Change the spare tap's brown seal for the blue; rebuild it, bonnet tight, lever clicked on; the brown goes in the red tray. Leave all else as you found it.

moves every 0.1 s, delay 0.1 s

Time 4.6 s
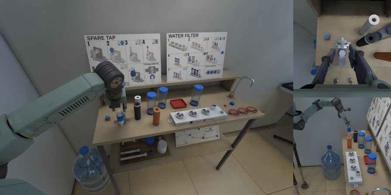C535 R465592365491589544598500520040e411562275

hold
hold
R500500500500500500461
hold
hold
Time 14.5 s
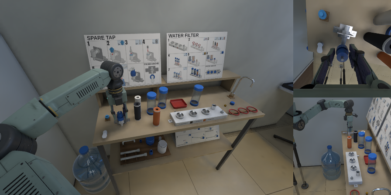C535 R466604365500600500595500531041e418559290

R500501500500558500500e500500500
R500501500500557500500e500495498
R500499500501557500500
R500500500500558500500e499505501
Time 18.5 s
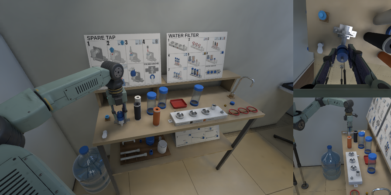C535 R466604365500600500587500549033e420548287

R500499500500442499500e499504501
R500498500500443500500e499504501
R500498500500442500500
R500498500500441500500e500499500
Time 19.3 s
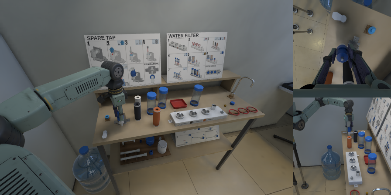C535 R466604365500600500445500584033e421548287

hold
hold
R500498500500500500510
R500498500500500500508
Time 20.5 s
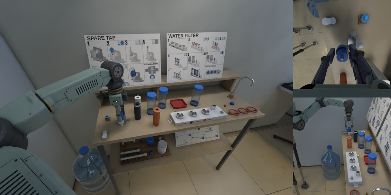C535 R466604365500600500502500600041e420552288

R500500500500557500500
R500501500500558500500
R500500500500558500500
R500500500500558500500e500501500
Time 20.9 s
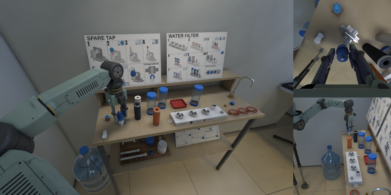C535 R466604365500600500581500559041e418559290

R500500500500557500500
R500500500500557500500
R500501500500559500500e500500500
R500501500500558500500e501495499
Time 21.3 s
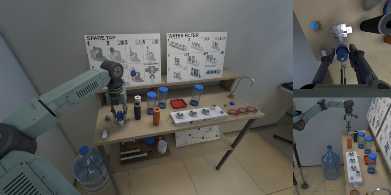C535 R466604365500600500600500491041e418560290

R500499500500558500500
R500500500500557500500e500498499
R500501500500558500500e500497499
R500500500500557500500
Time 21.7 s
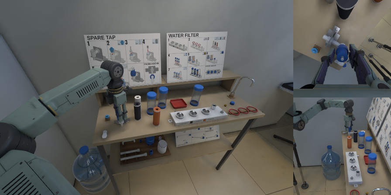C535 R466604365500600500561500421041e418559290

R500500500500558500500e500504502
R500500500500558500500e500497498
R500500500500558500500
R500500500500558500500e499505501
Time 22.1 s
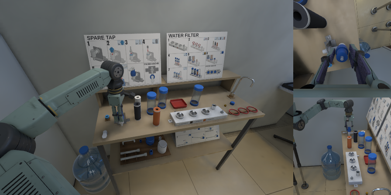C535 R465604365500600500483500401041e418559290

R500501500500557500500e500497499
R500500500500558500500
R500499500500558500500e500503501
R500501500499558500500e501496499
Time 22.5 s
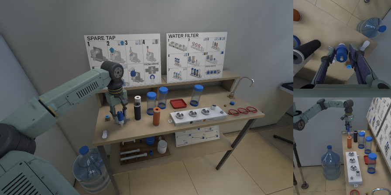C535 R465604365500600500416500445041e418559290

R500500500500558500500
R500499500500558500500
R500500500500547500460
R500501501500527500500
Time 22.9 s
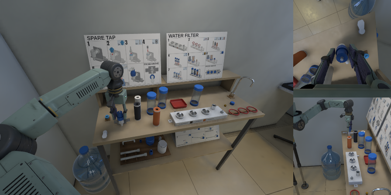C535 R466604365500600500405500530041e418561290

R500500500500498500500
R500500500500468500500e501490497
R499500500500448500500
R499500500500442500500
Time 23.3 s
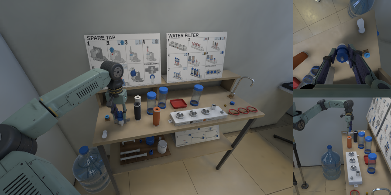C535 R466604365500600500400500510033e418560290

R499500500500440500500
R499500500500442500500
R499500500499441500500
R499499500499441500500
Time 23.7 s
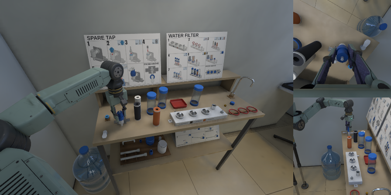C535 R466604365500600500426500433033e419555289

R499499500500441500500
R499499499500441501500e502493498
R499499499500442500500
R499499499500442500500e501497500
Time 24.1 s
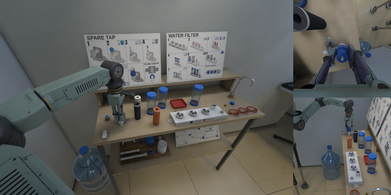C535 R466604365500600500510500401033e420549287

R500499499500441500500e500500501
R500499499499440500500
R500499499499441500500e500502501
R500499499500441500500
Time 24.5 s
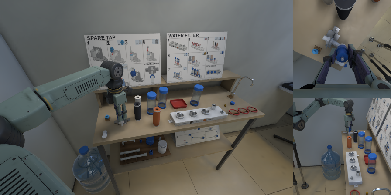C535 R466604365500600500574500433033e420549287

R500499499500442500500e499504501
R500499499499442500500e500502502
R500499499499443500500
R500499499500441500500e500500500
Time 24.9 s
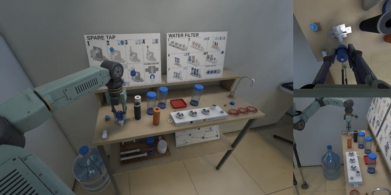C535 R466604365500600500600500509033e420549287

R500499499500441500500
R500499500500442500500e499504502
R500499500500441500500e500502502
R500498500500442500500e500502501
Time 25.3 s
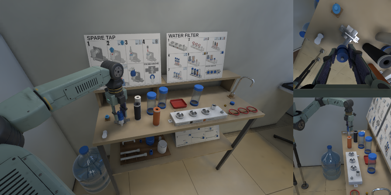C535 R465604365500600500551500586033e420549287

R500498500500442500500e500501501
R500498500500441500500
R500498500500443500500
R500498500500443500500
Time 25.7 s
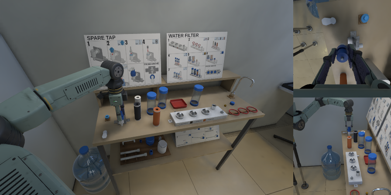C535 R466604365500600500482500598033e420549287

R500498500500454500500
R500498500500477500500e502495499
hold
R500498500500499500500
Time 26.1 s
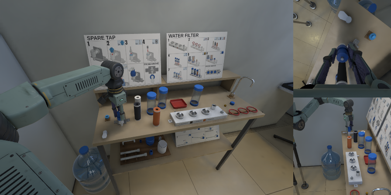C535 R466604365500600500435500576033e422544286

hold
hold
R500498500500500500510
R499498500500500500508
hold
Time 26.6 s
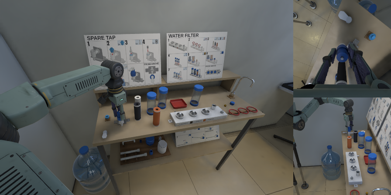C535 R466603365500600500435500576038e422543286

R500501500
R501501500500512500500
R501501500500532500500
R500500500500548500500
